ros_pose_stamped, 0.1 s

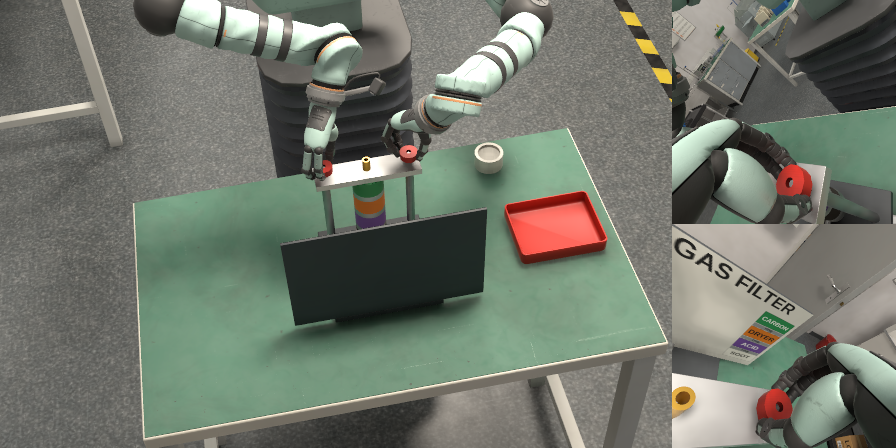R 480 -79 226, 0 0 -100, 81 -59 0, 24, tips 13 21 104, 18 58 105, 3 58 105. L 480 71 227, 0 0 -100, 65 76 0, 24, tips 13 -21 104, 18 -58 105, 3 -57 105. Base. Camera 1727 -168 1479, -66 5 -75, 17 98 -8
right_pose: {position: {x: 0.4796, y: -0.0792, z: 0.2258}, orientation: {x: 0.891, y: 0.453, z: -0.001, w: 0.001}}
right_gripper: {position: 0.0242}
right_thumb: {thumb_x: 0.0129, thumb_y: 0.0214, thumb_z: 0.1041}
right_index: {index_x: 0.0185, index_y: 0.0582, index_z: 0.1052}
right_middle: {middle_x: 0.0032, middle_y: 0.0583, middle_z: 0.1052}
left_pose: {position: {x: 0.4796, y: 0.0707, z: 0.2265}, orientation: {x: 0.345, y: 0.939, z: -0.002, w: 0.001}}
left_gripper: {position: 0.0240}
left_thumb: {thumb_x: 0.0126, thumb_y: -0.0209, thumb_z: 0.1043}
left_index: {index_x: 0.0182, index_y: -0.0576, index_z: 0.1052}
left_middle: {middle_x: 0.0035, middle_y: -0.0574, middle_z: 0.1048}
base: {forward: 0.0000, left: 0.0000, turn_left: 0.000}

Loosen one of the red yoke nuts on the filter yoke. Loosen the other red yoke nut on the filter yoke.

right_pose: {position: {x: 0.4784, y: -0.0795, z: 0.2261}, orientation: {x: 0.891, y: 0.453, z: -0.001, w: 0.001}}
right_gripper: {position: 0.0095}
right_thumb: {thumb_x: 0.0139, thumb_y: 0.0393, thumb_z: 0.0991}
right_index: {index_x: 0.0175, index_y: 0.0442, index_z: 0.1012}
right_middle: {middle_x: 0.0040, middle_y: 0.0523, middle_z: 0.1032}
left_pose: {position: {x: 0.4790, y: 0.0708, z: 0.2269}, orientation: {x: 0.341, y: 0.940, z: -0.002, w: 0.001}}
left_gripper: {position: 0.0094}
left_thumb: {thumb_x: 0.0146, thumb_y: -0.0339, thumb_z: 0.1013}
left_index: {index_x: 0.0172, index_y: -0.0496, index_z: 0.1032}
left_middle: {middle_x: 0.0032, middle_y: -0.0539, middle_z: 0.1030}
base: {forward: -0.0001, left: -0.0001, turn_left: 0.000}
